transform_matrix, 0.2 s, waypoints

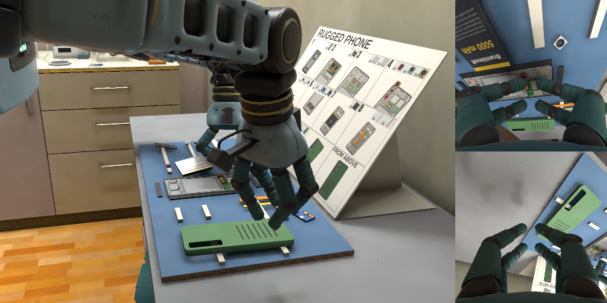R 448 -291 115, 17 10 -98, -50 87 0, 12, tips 18 -14 131, 19 14 131, -19 14 131, -19 -14 131. L 462 18 40, -5 -25 -97, 98 -19 0, 11, tips 19 14 109, 19 -13 109, -19 -13 109, -19 13 109. Base. Camera 264 -749 384, 23 90 -36, 97 -24 2
right matrix: -0.850 -0.499 0.169 0.448 -0.490 0.866 0.098 -0.291 -0.196 0.001 -0.981 0.115; gripper: 0.012; thumb: 0.018 -0.014 0.131; index: 0.019 0.014 0.131; middle: -0.019 0.014 0.131; ring: -0.019 -0.014 0.131
left matrix: 0.180 0.983 -0.047 0.462 0.949 -0.186 -0.253 0.018 -0.258 0.001 -0.966 0.040; gripper: 0.011; thumb: 0.019 0.014 0.109; index: 0.019 -0.013 0.109; middle: -0.019 -0.013 0.109; ring: -0.019 0.013 0.109
base: 0.000 0.000 0.000

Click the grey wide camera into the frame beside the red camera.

right matrix: -0.850 -0.500 0.169 0.448 -0.490 0.866 0.098 -0.291 -0.195 0.001 -0.981 0.115; gripper: 0.011; thumb: 0.018 -0.013 0.132; index: 0.019 0.013 0.131
left matrix: 0.535 0.833 -0.144 0.484 0.805 -0.554 -0.214 0.044 -0.257 -0.001 -0.966 0.041; index: 0.019 -0.014 0.109; ring: -0.019 0.014 0.109
